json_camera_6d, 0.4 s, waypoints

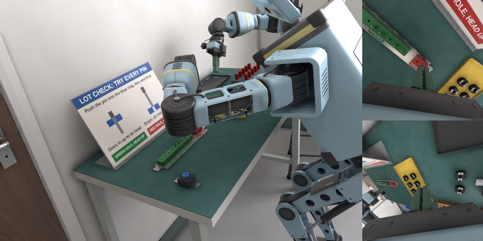R 166 -243 1432, -3 100 -5, 57 5 82, 3. L 49 -17 1171, 16 89 43, 6 -44 90, 4. Base. Camera 575, -16 -89 -44
{"right": {"position": [0.166, -0.243, 1.432], "rotation": [-0.820, 0.003, 0.573, 0.572, 0.054, 0.818], "gripper": 0.003}, "left": {"position": [0.049, -0.017, 1.171], "rotation": [-0.985, 0.114, 0.127, 0.064, -0.441, 0.895], "gripper": 0.004}, "base": [0.000, 0.000, 0.000]}

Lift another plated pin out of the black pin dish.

{"right": {"position": [0.166, -0.243, 1.432], "rotation": [-0.820, 0.003, 0.572, 0.572, 0.054, 0.819], "gripper": 0.000}, "left": {"position": [0.053, -0.001, 1.179], "rotation": [-0.985, 0.115, 0.127, 0.064, -0.441, 0.895], "gripper": 0.000}, "base": [0.000, 0.000, 0.000]}
